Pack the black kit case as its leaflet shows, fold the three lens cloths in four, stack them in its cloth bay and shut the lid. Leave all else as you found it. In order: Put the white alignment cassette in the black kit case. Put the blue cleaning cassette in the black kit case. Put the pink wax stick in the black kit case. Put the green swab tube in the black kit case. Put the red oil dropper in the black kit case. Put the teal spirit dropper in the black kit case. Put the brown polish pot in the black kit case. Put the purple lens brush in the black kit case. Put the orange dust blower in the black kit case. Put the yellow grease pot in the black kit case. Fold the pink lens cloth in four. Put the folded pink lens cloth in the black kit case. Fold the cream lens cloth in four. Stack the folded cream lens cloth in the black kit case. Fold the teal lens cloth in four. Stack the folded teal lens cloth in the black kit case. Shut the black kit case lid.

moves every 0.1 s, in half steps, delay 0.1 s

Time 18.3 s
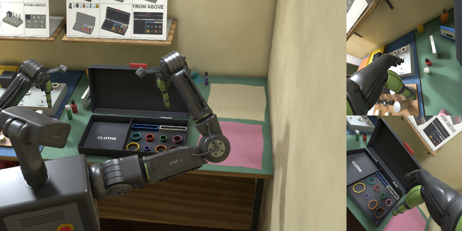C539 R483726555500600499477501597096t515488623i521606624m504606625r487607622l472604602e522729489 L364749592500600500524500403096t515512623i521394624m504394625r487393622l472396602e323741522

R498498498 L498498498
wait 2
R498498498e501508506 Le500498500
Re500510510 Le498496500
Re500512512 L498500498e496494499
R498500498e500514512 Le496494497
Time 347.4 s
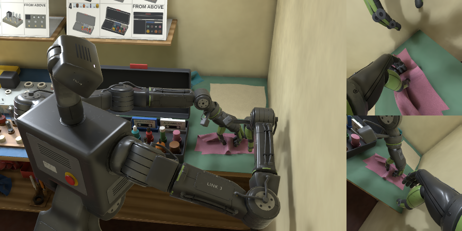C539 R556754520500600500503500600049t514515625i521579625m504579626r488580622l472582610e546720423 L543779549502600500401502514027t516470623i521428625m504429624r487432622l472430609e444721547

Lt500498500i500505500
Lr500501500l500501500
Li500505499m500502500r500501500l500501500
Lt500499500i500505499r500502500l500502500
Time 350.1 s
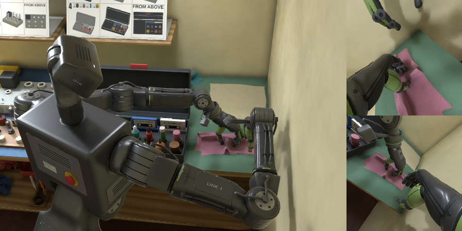C539 R556754520500600500503500600049t514515625i521579625m504579626r488580622l472582610e546720423 L542779549501600500401501514036t515478624i521428625m504427625r487427622l472425609e444720547

Lt501509500i501492500m500495500r500498500l500497500
L496506501t501509500
L494504501t501510500i500491500m500494500r500496500l500496500
hold
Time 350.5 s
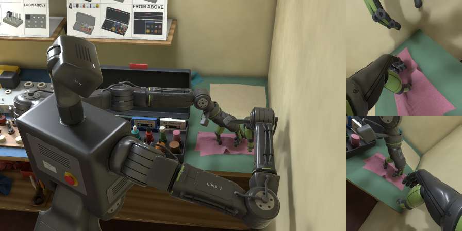C539 R556754520500600500503500600049t514515625i521579625m504579626r488580622l472582610e546720423 L542779550501600500401501514047t515485624i522422625m504423625r487425622l472422609e444720547

Lt500508500i500493500m501494501r500496500l500497500
Lt500505500m501495501
Lt500506500i500494500m500493501r500496500l500496500
Lm500493501
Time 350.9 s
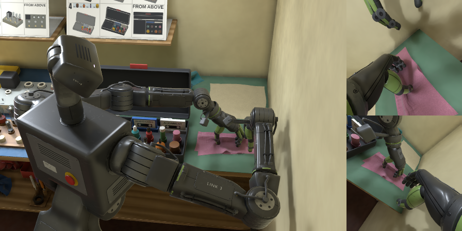C539 R556754520500600500503500600049t514515625i521579625m504579626r488580622l472582610e546720423 L542779550501600500401501514057t515490624i521416625m504420625r487421622l472419609e444721548

Lt500507500i499496500m500491501r500496500l500496500
L494504501t500506500m500492501
Li500501500m500492501
Lt500497500m500499500r500503500l500504500
Lt500490500i500505500m500503500
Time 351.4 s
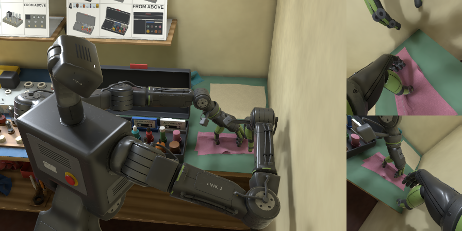C539 R556754520500600500503500600049t514515625i521579625m504579626r488580622l472582610e546720423 L542779550501600500401501514064t515492624i521412625m504416625r487417622l472414609e443721548

Lt500487499i500505500m500504500
hold
Li500504500m500504500r500502500l500502500
Lt500496500m500505500r500504500l500503500
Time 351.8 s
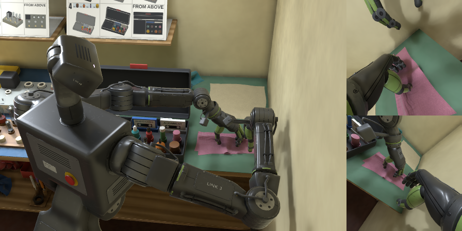C539 R556754520500600500503500600049t514515625i521579625m504579626r488580622l472582610e546720423 L542779550500600501401500514051t515483624i521417625m504418625r487420622l472418609e443720548

Lt500499500r500504500l500504500
Lt500500501r500504500
Li500502500m500503500r500503500l500503500
hold
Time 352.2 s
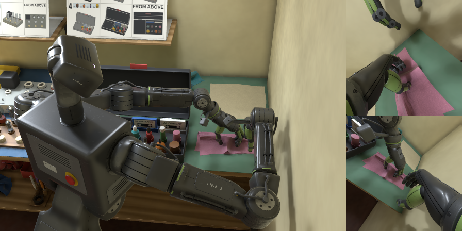C539 R556754520500600500503500600049t514515625i521579625m504579626r488580622l472582610e546720423 L542779550501600500401501514045t515481624i521419625m504421625r487424622l472422609e443721548

Li500502500r500502500l500502500
Lm500502500r500502500l500502500
Lt500501500
L494500501t500503500i500501500m499499500r500498500l500498500
L494496501t500506500i500499500m499496500r500493500l500494500
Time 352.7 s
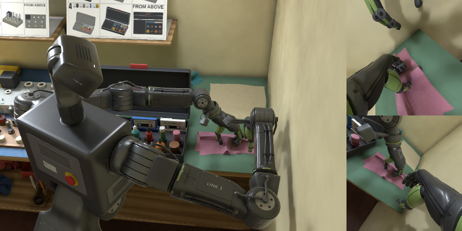C539 R556754520500600500503500600049t514515625i521579625m504579626r488580622l472582610e546720423 L542779550500600500401500514043t515480624i521420625m504424625r487427622l472425609e443720548

L496486501t500508500i500498500m500494500r500491500l500491500
L496478501t500506500i500499500m500496500r500494500
L497472506t500503500
L498474512500498498500t500499500i500502500m500501500r500501500l500501500
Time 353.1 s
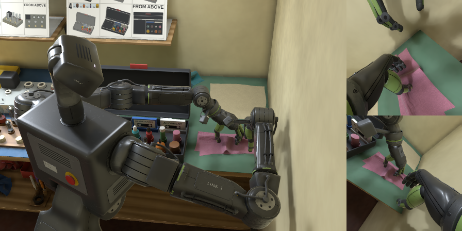C539 R556754520500600500503500600049t514515625i521579625m504579626r488580622l472582610e546720423 L542776550500600500401500514053t515487624i521419625m504419625r487419622l472417609e443720549

L501478522
L501482531498496500500i500501500m500500501r500502500l500502500
L501486531498496500500t500495500i500502500m500501500
L500490526500496500500t500499500i500501500m501500500
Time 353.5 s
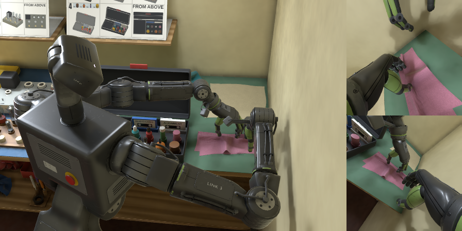C539 R556754520500600500503500600049t514515625i521579625m504579626r488580622l472582610e546720423 L542772556501600500401501511051t515486624i521420625m504419626r487420622l472418609e444717549

L499492520t500496500i500503500m500502500
L498492512t500501500i500501500
L495494503500500498500
Li500499500
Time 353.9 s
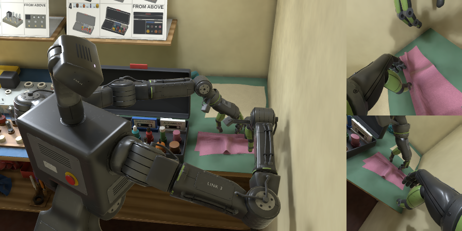C539 R556754520500600500503500600049t514515625i521579625m504579626r488580622l472582610e546720423 L543771560501600500401501510046t515483624i521423625m504421626r487421622l472419609e446715547

hold
hold
hold
L496500497
hold
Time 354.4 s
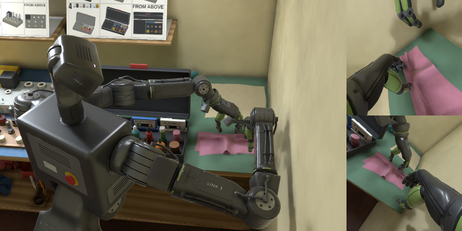C539 R556754520500600500503500600049t514515625i521579625m504579626r488580622l472582610e546720423 L543771560501600500401501510048t515484624i521422625m504421626r487421622l472419609e445716548

L496502499
L496502499
L496502497
L496502497
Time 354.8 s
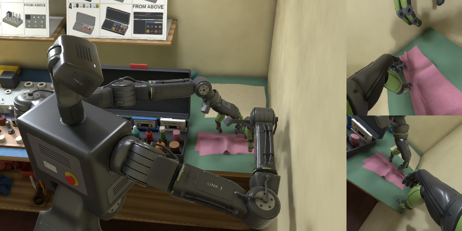C539 R556754520500600500503500600049t514515625i521579625m504579626r488580622l472582610e546720423 L543772560501600500401501510048t515484624i521422625m504421626r487421622l472419609e446716547

L494502499
L494502499
L494502499
L496502499
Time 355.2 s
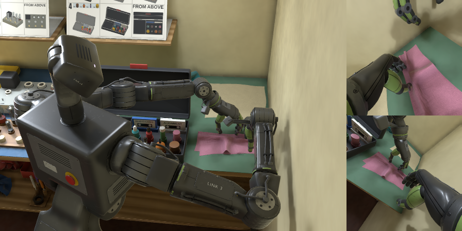C539 R556754520500600500503500600049t514515625i521579625m504579626r488580622l472582610e546720423 L543774560501600500401501510048t515484624i521422625m504421626r487421622l472419609e446717547

hold
hold
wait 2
L494500497500500502500
Lt500488500i500512500m500512500r500512500l500512500
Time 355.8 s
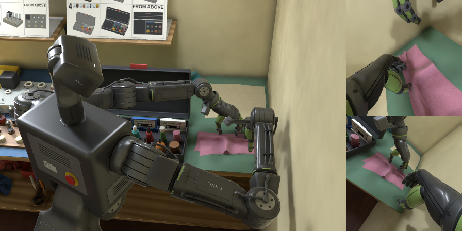C539 R556754520500600500503500600049t514515625i521579625m504579626r488580622l472582610e546720423 L543774560501600500401501510048t515484624i521422625m504421626r487421622l472419609e446717546

L496498497
Lt500489500i500512500m500512500r500512500l501511500
Lt500498499i500502499m500501499l501505500
Lt501494499i500504499m500502499
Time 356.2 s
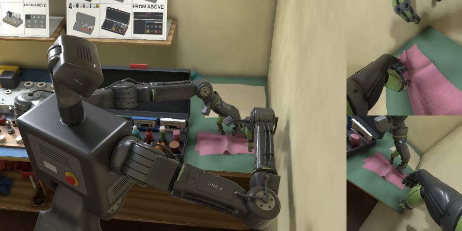C539 R556754520500600500503500600049t514515625i521579625m504579626r488580622l472582610e546720423 L543775560500600499401500510025t515474624i521433625m504433626r487432622l472430609e447716544

Lt500501500i500501500m500501500
Lt500497500i500503500m500503500
Lt500495499i500504500m500503500
L494498499t500499500i501500500m500501500
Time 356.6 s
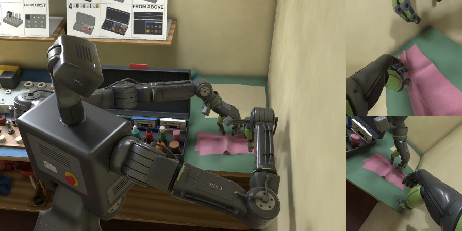C539 R556754520500600500503500600049t514515625i521579625m504579626r488580622l472582610e546720423 L543775560500600500401500510021t515472624i521436625m504435625r487435622l473433609e447716544

L494500499t500496500i500502500m500501500
L494502497t500502501i500498500m500499500
L496502497
L496502497
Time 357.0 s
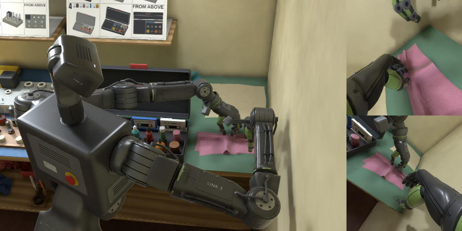C539 R556754520500600500503500600049t514515625i521579625m504579626r488580622l472582610e546720423 L543775560500600499401500510016t515468624i521438625m504436625r487435622l473433609e447717544

L494500497
L494502497
L494502499
L496500497
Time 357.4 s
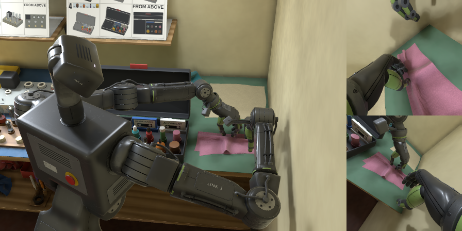C539 R556754520500600500503500600049t514515625i521579625m504579626r488580622l472582610e546720423 L543776560500600500401500510019t515470624i521436625m504435625r487435622l473433609e448717544

L494500497
L494500497
L494502501
L496500497
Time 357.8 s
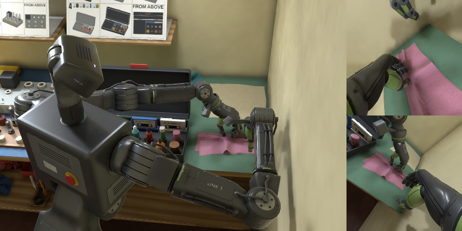C539 R556754520500600500503500600049t514515625i521579625m504579626r488580622l472582610e546720423 L543777560500600500401500510019t515470624i521436625m504435625r487435622l473433609e448717543

L494502497
hold
L494502499
hold
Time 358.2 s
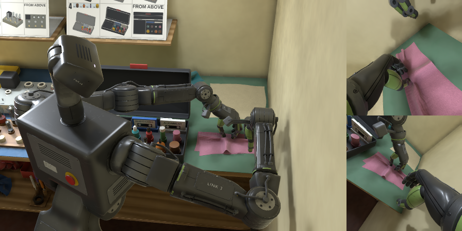C539 R556754520500600500503500600049t514515625i521579625m504579626r488580622l472582610e546720423 L543778560500600499401500510019t515470624i521436625m504435625r487435622l473433609e448717542

L494500497
L494500497
L494502499
hold
